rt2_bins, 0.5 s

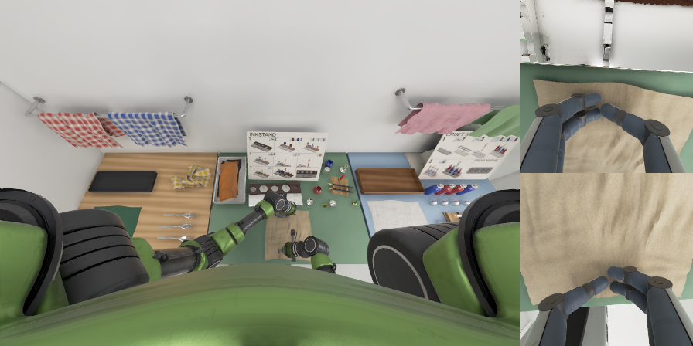R 143 -145 15, 0 0 -100, 0 -100 0, 0, tips 0 -6 136, 12 10 141, -12 12 141. L 329 -133 15, 0 0 -100, 0 -100 0, 0, tips 0 1 135, 12 -16 142, -12 -13 141. Base. Head 0 63. Camera 94 -1 959, 46 0 -89, 0 -100 0

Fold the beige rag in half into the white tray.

0 128 128 128 128 128 128 238 128 118 137 128 134 134 128 133 134 128 128 128 128 128 128 236 128 139 139 128 123 134 128 123 134 128 128 128 128 128
